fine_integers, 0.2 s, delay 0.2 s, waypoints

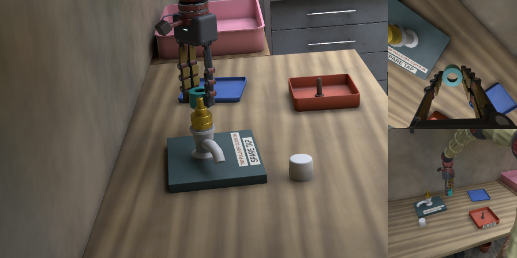R 740 303 90, 1 1 -100, 83 -56 0, 49. Camera 341 1535 559, 30 -87 -39, -95 -29 -9
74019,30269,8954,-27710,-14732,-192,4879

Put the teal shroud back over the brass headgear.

72340,35636,16543,-27673,-14802,-189,4668
